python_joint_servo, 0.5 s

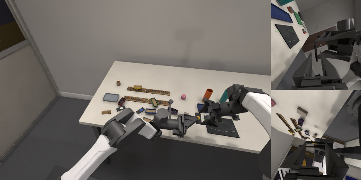R joints 2 39 63 69 43 -98, 536 -188 150, 8 74 -67, -96 -13 -25, 61. L joints 36 61 87 -63 41 -101, 531 -159 137, 10 -99 6, -25 3 97, 28. Camera 35 23 714, 72 20 -66, 27 -96 0
right.servo_j([0.035, 0.689, 1.104, 1.196, 0.748, -1.712])
right.gripper.move(0.061)
left.servo_j([0.621, 1.072, 1.512, -1.098, 0.720, -1.755])
left.gripper.move(0.028)

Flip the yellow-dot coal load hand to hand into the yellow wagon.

right.gripper.move(0.057)
left.servo_j([0.623, 1.085, 1.482, -1.082, 0.726, -1.755])
